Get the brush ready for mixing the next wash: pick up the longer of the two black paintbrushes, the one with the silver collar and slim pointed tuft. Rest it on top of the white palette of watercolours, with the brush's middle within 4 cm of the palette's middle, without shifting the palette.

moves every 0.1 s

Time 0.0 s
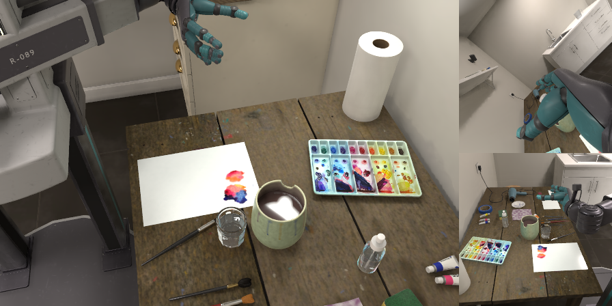C550 R498619427591509460460503409093t515490622i521603619m504605623r487605619l472601598e444616455

R499499499
Rm500499500
Ri498500500m500485501r500493502l500498501
Ri496500500m500461494r500464501l501481507
Ri495500500m501443477r501442485l504457503
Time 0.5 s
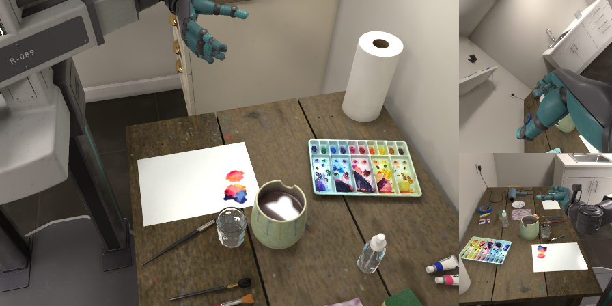C550 R498619427591509460460503409085t515490622i518603619m504576621r487581622l472589604e444616455

Rm502451466r503441464l509441481
Rm502473472r504464463l509454467
Rm501490485r503486474l506477474
Rm501497494l503494488
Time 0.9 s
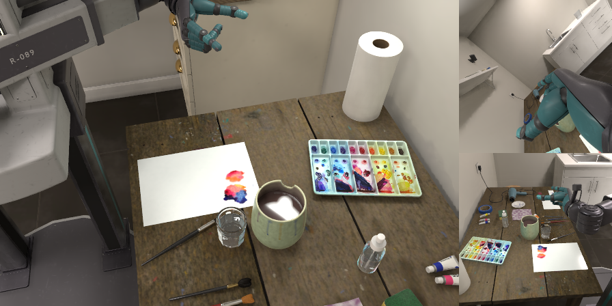C550 R498619427591509460460503409065t515490622i516603619m506537589r491532582l481534576e444616455

Rr500499495l502498494
R502501498499498501500t500504500i500497501r500499497
R505504497497496502500t500508500i499494502
R509507496494493504500t500510500i499491502
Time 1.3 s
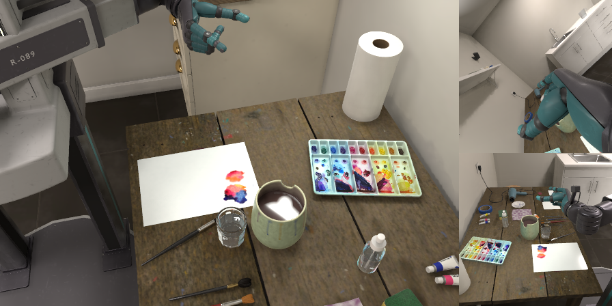C550 R500620426593510464463499407057t515496622i515599620m507536587r491531579l482532571e444618454

R513510496491490506500t500510499i499490502r500500499
R516511496490488507500t500509496i500491498
R518512495490487507500t500511489i500491493
R518513495490487507500t500510487i500491487
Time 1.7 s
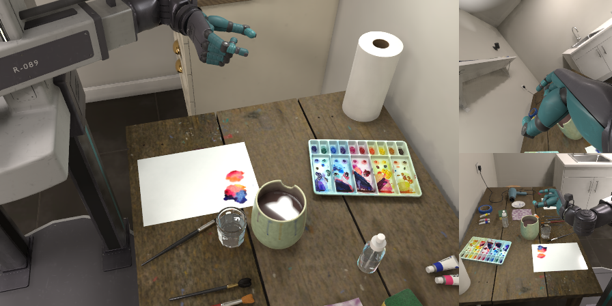C550 R508626426597515479482482403036t515510615i515586617m507536587r492531578l482532571e444624447

R518513495490487508500t501510489i501491487
R518512495490487508500t501509493i502491491
R518512495489487508500t502509495i502490496
R518513495489487508500t501510497i501490499
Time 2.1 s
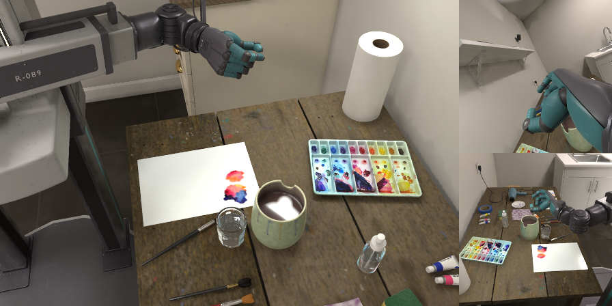C550 R516632425597525494503465406018t517522605i517573605m507536587r492531578l482532571e445629439

R517513495490487508500t501504499i501495500
R516513495490487508500t500504500i500496500
R516512495489487508500i500498500
R516512494489487508500
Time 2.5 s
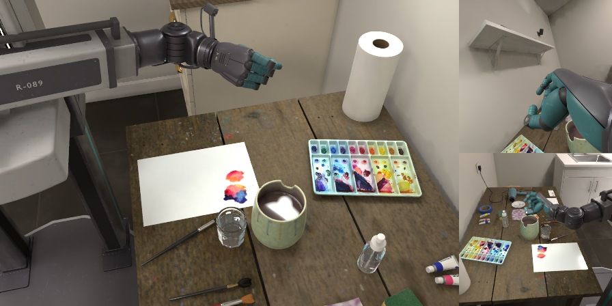C550 R524639423593537507526452416010t517527604i517568606m507536587r492531578l482532571e447632429

R514512494490487508500t500499499i501497499r500500499
R513512494490486508500t500502499i501494498m500499497r500499497l501500497
R512512494489486507500t500499500i500499500m499500500r500500499l501500500
R510512493489487506500t500501500i499502500l500500501
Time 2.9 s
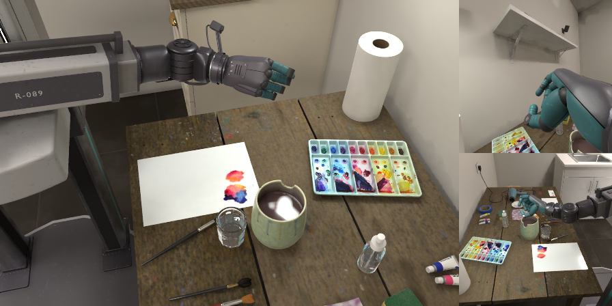C550 R530646422585549518547444432008t517528604i518565605m506536586r492531577l482532570e450634420

R509512493490487506500i499503501r500500501
R508511493490486506500
R506511492490485506500
R504511492490485505500
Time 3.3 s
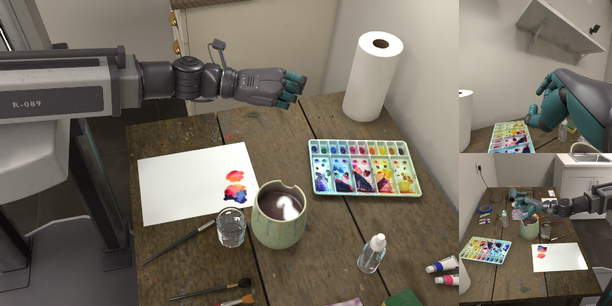C550 R533652420575560527565440453008t517528604i518567605m506536587r492531578l481532571e453635409

R502511492490486505500
R501511491490486504500
R499510490490485503500
R497511490490485503500
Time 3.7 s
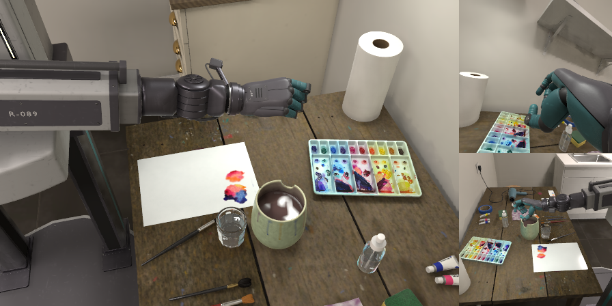C550 R533657417565569532576439479008t517528604i518567605m506536587r492531578l481532571e455636399

R495511490490485503500
R493510489491484502500
R491510489491484501500
R489510489491484501500
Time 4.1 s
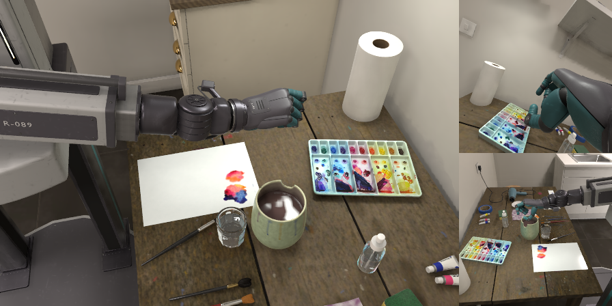C550 R530662413555576536579440507008t517528604i518567605m506536587r492531578l481532571e456636388

R488510488492484500500
R486510487492484500500
R485509487491484499500
R483509487492484499500
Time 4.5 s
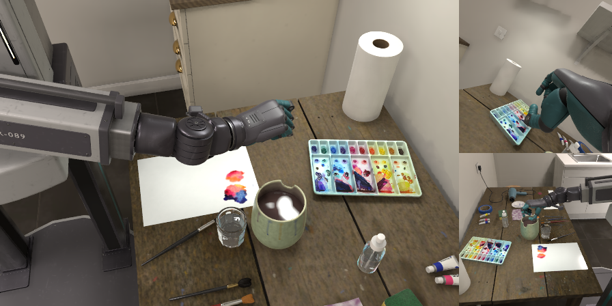C550 R523667408547580538573441534008t517528604i518567605m506536587r492531578l481532571e457638378

R482509487492484499500
R480510486492484498500
R479510486492484498500
R478511486492484498500
